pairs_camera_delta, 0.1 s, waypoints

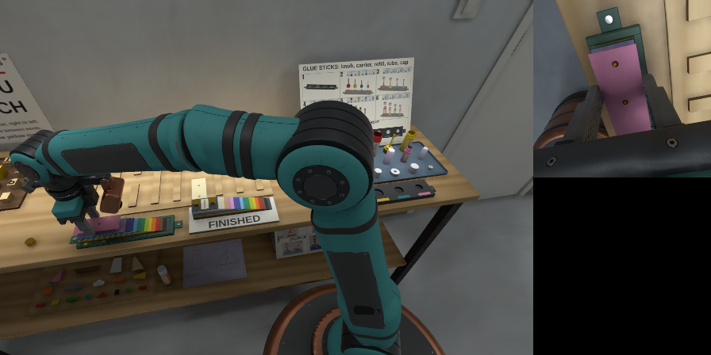R -444 115 726, -2 70 71, -19 -70 69, 43. Camera 1448, 2 -70 -71

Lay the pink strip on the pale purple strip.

position x=+0 y=+9 z=+9 grip=+10
